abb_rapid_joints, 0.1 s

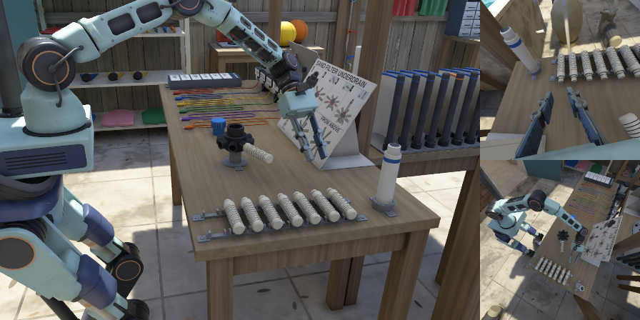R joints -16 64 -13 65 143 -61 114, 680 -87 100, 9 -68 -73, -99 -13 0, 34. Torso joints 343. Base. Camera 160 -967 534, 29 86 -42, 95 -31 2
MoveAbsJ [-16.3,63.8,-13.0,64.6,142.8,-60.6,114.2], vmax, fine, tool0;
g_MoveTo 34.3;
Set_torso [343.1];
Set_base [0.0,0.0,0.0];

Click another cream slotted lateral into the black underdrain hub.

MoveAbsJ [-7.3,67.4,-7.3,55.7,142.4,-66.6,113.4], vmax, fine, tool0;
Set_torso [341.8];
Set_base [-0.1,0.3,0.0];
